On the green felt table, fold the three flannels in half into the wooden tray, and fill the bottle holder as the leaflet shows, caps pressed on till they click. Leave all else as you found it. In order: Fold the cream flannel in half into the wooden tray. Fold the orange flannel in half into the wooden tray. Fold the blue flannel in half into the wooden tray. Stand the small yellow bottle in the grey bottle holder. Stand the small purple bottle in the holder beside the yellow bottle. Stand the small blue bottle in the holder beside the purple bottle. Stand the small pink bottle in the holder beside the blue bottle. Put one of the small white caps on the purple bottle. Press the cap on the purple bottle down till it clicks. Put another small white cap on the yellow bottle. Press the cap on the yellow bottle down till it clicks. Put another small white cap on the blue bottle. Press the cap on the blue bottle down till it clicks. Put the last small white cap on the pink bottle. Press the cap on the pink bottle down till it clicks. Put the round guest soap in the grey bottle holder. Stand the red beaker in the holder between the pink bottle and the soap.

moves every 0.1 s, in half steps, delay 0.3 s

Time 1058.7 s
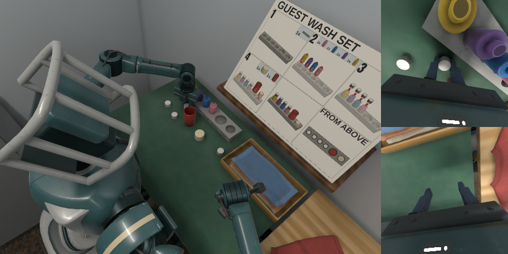C554 R541706316514599510561500421064e540650235 L503731447500600500589500454027e429666447

L502472501
L502468501
L502468501
L502466501500502500500
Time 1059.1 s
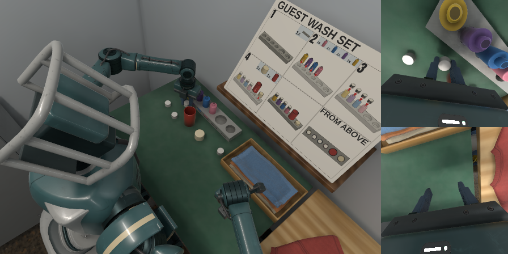C554 R541706316514599510561500421064e540650235 L504726447500600500589500454027e429664447

L505464503500508500500
L510462507500512500500
L515464510499516502500
L517466511500520500500
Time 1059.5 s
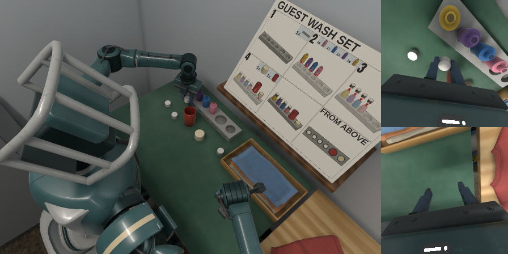C554 R541706316514599510561500421064e540650235 L504718448500600500588500452027e429661448

L518474512502520501500
L520482513502520501500
L518492512500518500500
L517496511500516500500e518492495
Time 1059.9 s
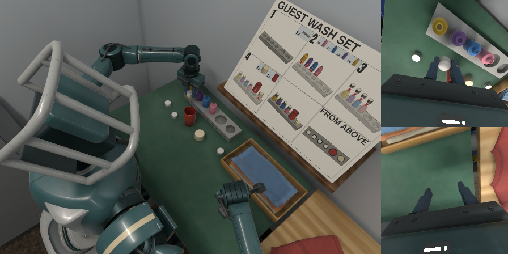C554 R541706316514599510561500421064e540650235 L507711450500600500582500442027e432659447

L518498512500516500500e519492493
L519498511501514498500e519494493
L518500509501512498500
L515498510500512500500
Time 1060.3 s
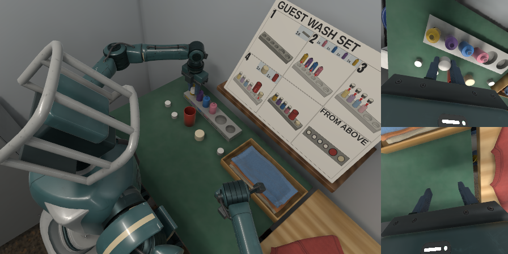C554 R541706316514599510561500421064e540650235 L511709452499600500573501432027e437657445

L515500510500510500500
L512500511500508500500
L513504509500508500500
L513506509500506500500
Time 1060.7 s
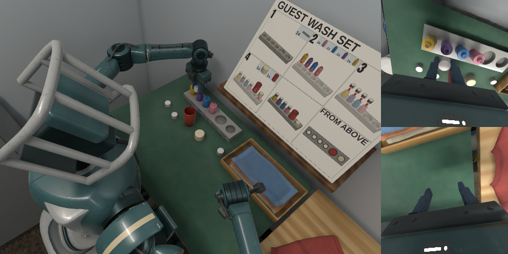C554 R541706316514599510561500421064e540650235 L515709455499600500566500425027e441656444

L512510508500504500500
L509512508500504500500
L506508506
hold
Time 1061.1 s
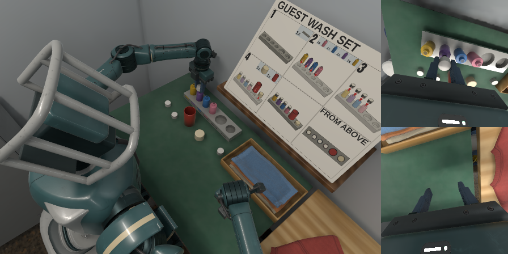C554 R541706316514599510561500421064e540650235 L518711457499600500562500422027e445657441

hold
hold
hold
L502502501
L502504501
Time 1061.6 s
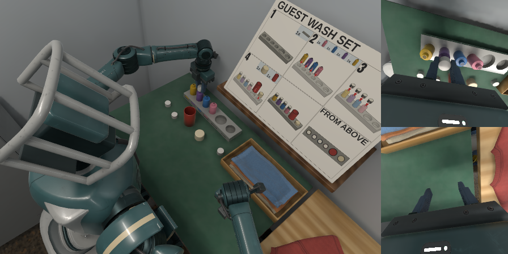C554 R541706316514599510561500421064e540650235 L519712458499600500561501421027e446657441

L500504500
L500504500
L500508500
L500510500
L500510500
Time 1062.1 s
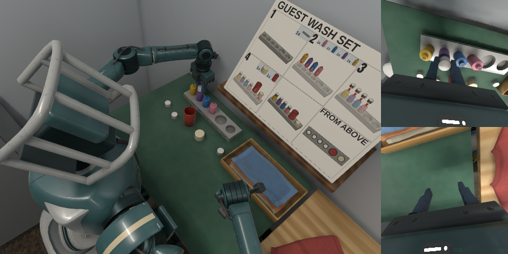C554 R541706316514599510561500421064e540650235 L519712458499600500561500421027e446658441

L500508500
L500508500
L500510500
L500510500
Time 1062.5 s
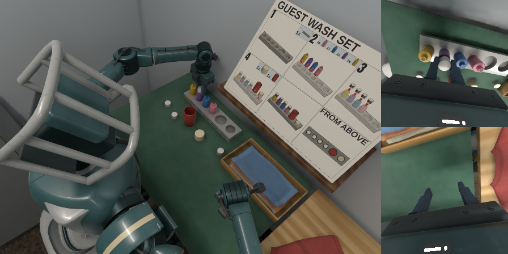C554 R541706316514599510561500421064e540650235 L519714458499600500561500421027e446659441

L500500500
hold
hold
hold
hold
